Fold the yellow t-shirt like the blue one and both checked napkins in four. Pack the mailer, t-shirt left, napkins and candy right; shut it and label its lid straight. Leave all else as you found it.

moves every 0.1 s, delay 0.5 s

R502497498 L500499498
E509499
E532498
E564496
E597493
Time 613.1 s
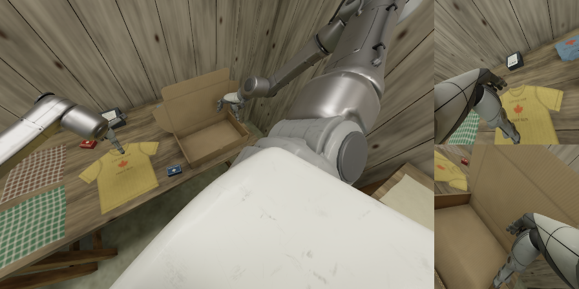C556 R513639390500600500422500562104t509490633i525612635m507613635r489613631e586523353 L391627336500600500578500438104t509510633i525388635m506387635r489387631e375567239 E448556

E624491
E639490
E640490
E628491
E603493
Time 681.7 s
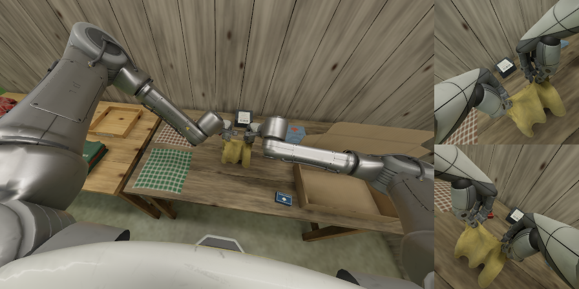C552 R536640362486599499497501600000t519551631i525564636m506561635r488556631e620589289 L512639366513599496469500405000t519451631i518436635m505439634r489441631e427535341 E509552

R500501497501500500500t503528483 L499500497t503471483
R499502495t503528483 L499502495t503471483
R499503493t503528484 L499503494t503471483
R499503493501500500500t503528484 L499503493t503471483
R499504493t503528484 L498504492501499500500t503471483
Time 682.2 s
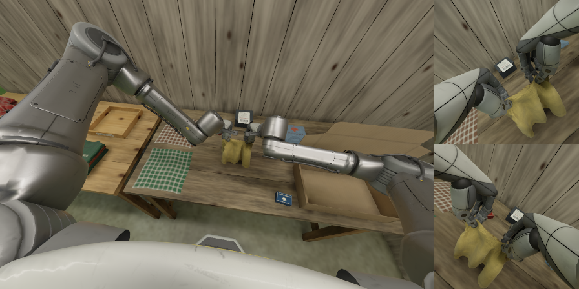C552 R536640362486599499497501600000t519551631i525565636m506562635r488556631e620589289 L512639366513599496469500405000t519451631i518436635m505439634r489441631e427535341 E509552

R499504492501500500500t503528484 L498505491t503471483
R498504491t503528484 L499505491501500500500t503471483
R498505490501500500500t503528483 L499504491t503471483
R498506490t503528483 L498505490501500499500t503471483
R498506489501500500500t503528484 L498506489t503471483
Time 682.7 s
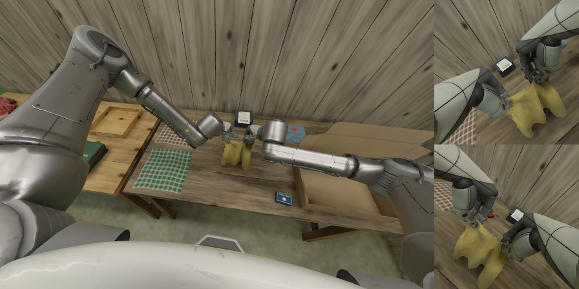C552 R536641360486599500497499600000t519551631i525565636m506562635r488556631e621590288 L512641363513599496469500405000t519451631i518436635m505439634r489441631e426537341 E509552

R498506489502500500500t503528484e502506496 L498507489501500500500t503471483
R498507488t503528484 L498507488501500500500t503471483
R498507488502500500500t503528484 L498507487502500499500t503471483
R498508487503500500500t503528484 L497507487503500499500t503471483e500512500
R498509486503500500500t503528484 L497509486503500499500t503471483
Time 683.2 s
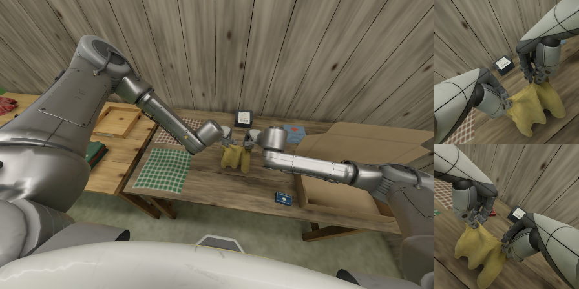C552 R535644356486599502497498600000t519551631i525565636m506562635r488556631e621594285 L511644359514599498469502405000t519451631i518436635m505439634r489441631e426541341 E509552

R498509486504500500500t503528484 L498510486503500499500t503471483
R498510485504500500500t503528484 L497510486503500499500t503471483
R498511484503500500500t503528484 L497510485504500499500t503471483
R498511484503500500500t503528484 L497511484504500499500t503471483
R498511484504500500500t503528484 L497512484504500499500t503471483e492530495
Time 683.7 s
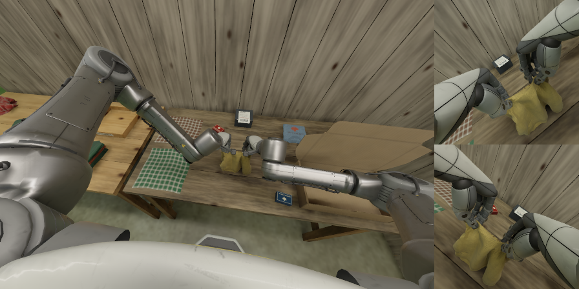C552 R534648350486599506497493600000t519551631i525565636m506562635r488556631e622598281 L511647353515599502469506405000t519451631i518436635m505439634r489441631e425546341 E509552

R498511484504500500500t503528484 L497511484504500499500t503471483
R497511485504500500500t503528484 L496510485503500498500t503471483
R498511485504500500500t503528484e500510487 L497511485504500498500t503471483
R498511485504500500500t503528484e500509487 L497511485504500499500t503471483
R498511485505500500500t503528484e499510485 L498511485504500499500t503471483e498525493
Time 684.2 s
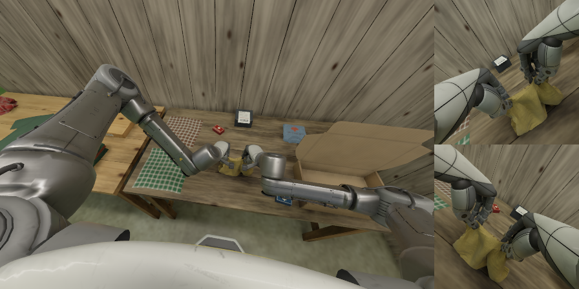C552 R533654342486598513497487599000t519551631i525565636m506562635r488556631e622605273 L510653346517598508469513406000t519451631i518436635m505439634r489441631e425557341 E509552

R498511484505500500500t503528484 L498511485504500498500t503471483e492531489
R498511484504500500500t503528484 L497511485504500498500t503471483e493529489
R498510486504500500500t503528484 L497510485505500499500t503471483e498523492
R498510487504500500500t503528484 L497510486505500499500t503471483e502519493
R498510486504500500500t503528484 L498510487504500498500t503471483e502516494
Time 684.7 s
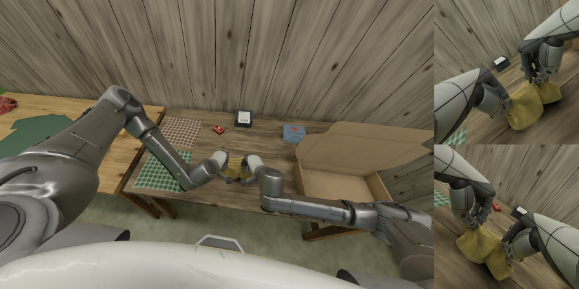C552 R532660335486597520497479598000t519552631i525565636m506562635r488556631e621612265 L509660338519597515470520407000t519451631i518436635m505439634r489441631e423570338 E509552

R498509486504500500500t503528484m500487494 L498509487504500498500t503471483e500518492
R498508487504500501500t503528484 L497508487504500499500t503471483e496520490
R498507488504500501500t503528484 L497506488503500499500t503471483e495519489
R498506488504500500500t503528484 L498506488503500499500t503471483e495519489
R499505489503500500500t503528484 L498506489503500499500t503471483
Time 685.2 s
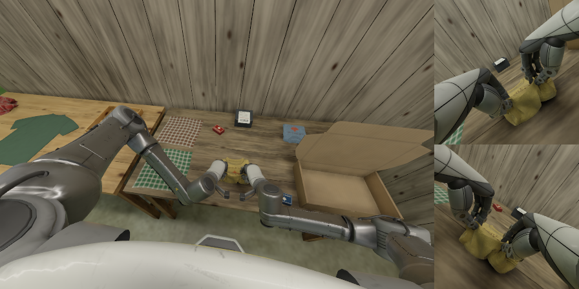C552 R531666328486595528497471596000t519552631i525565636m506562635r488556631e621617256 L508666331522595523470529409000t519451631i518436635m505439634r489441631e421584334 E509552

R499505490502500500500t503528484 L498505490503500499500t503471483
R499504490503500500500t503528484 L498504490t503471483
R498504490t503528484 L498504490502500499500t503471483
R499504491502500500500t503528484 L498503491503500499500t503471483
R499503492502500500500t503528484 L498503492t503471483e497510492
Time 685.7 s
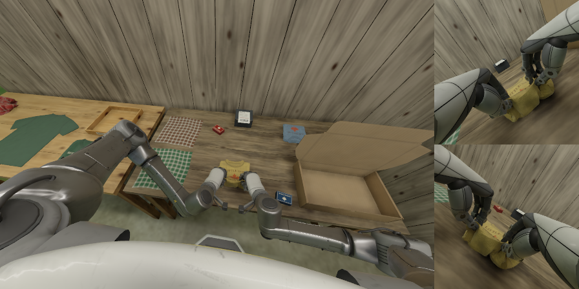C552 R530670322485593535497464593000t519552631i525565636m506562636r488556631e620621249 L507670325524593528471535411000t519451631i518436635m505439634r489441631e419594328 E509552

R499502493502500500500t503528484 L498503493502500499500t503471483e494512490
R499502493502500500500t503528484 L498502494t503471483e493511490
R499502494502500500500t503528484 L498502493501500500500t503471483e496509492
R499501494t503528484 L499501494502500500500t503471483
R499500496501500500500t503528484 L499501496t503471483
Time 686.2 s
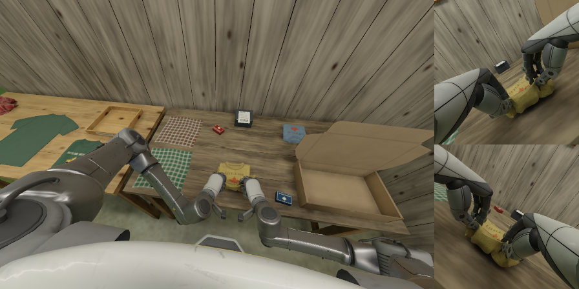C552 R530672317485591539497460592000t519552631i525565636m506562636r488556631e619623243 L506672321525591533471539413000t519451631i518436635m505439634r489441631e419600325 E509552

R500500498t503528484 Lt503471483
Rt503528484 Lt503471483
Rt503528484 Lt503471483
Rt503528484 Lt503471483
Rt503528484 Lt503471483
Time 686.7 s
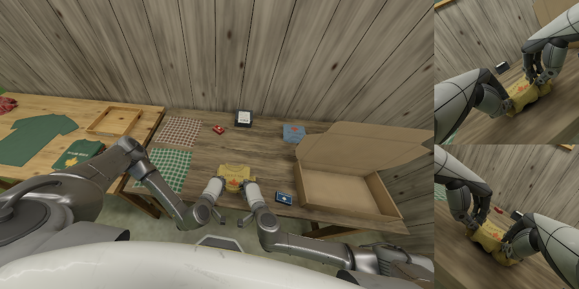C552 R529673314485590541497458591000t519552631i525565636m506562636r488556631e618624240 L506673318526590535472542414000t519451631i518436635m505439634r489441631e417606321 E509552

Rt503528484 Lt503471483
Rt503528484 Lt503471483
Rt503528484 Lt503471483
Rt503528484 Lt503471483
Rt503528484 Lt503471483
R500498499t503528484 L499498499t503471483
R500496498499499500500t503528483 L499496499499500500500t503471483
R499495498498499500500t503528483 L500495498497500500500t503471483
R499494498497500501500t503528484 L500494498497500500500t503471483
R500493498497500501500t503528484 L499493498497500500500t503471483
R500492498497499500500t503528484 L499493498497500501500t503471483
R499492498497499500500t503528484 L499493498497500501500t503471483
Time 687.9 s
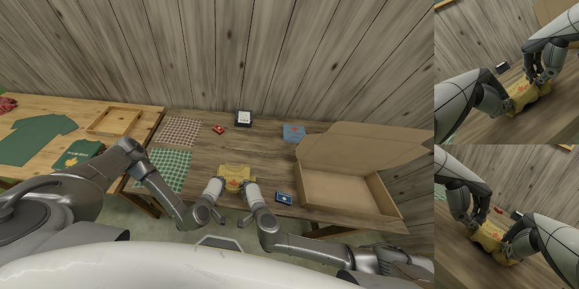C552 R529673314485590542497458591000t519552631i525565636m506562636r488556631e618624240 L505673318526590535472542414000t519451631i518436635m505439634r489441631e417606320 E509552

R499492498497500500500t503528484 L499492498497501500500t503471483e499491505
R500491499497500500500t503528484 L500491498497501500500t503471483
R500490499496500500500t503528483 L500490498497500501500t503471483
R499489498496500501500t503528483 L499489498496500501500t503471483
R499488498496499501500t503528484e504494510 L499489499496501500500t503471483
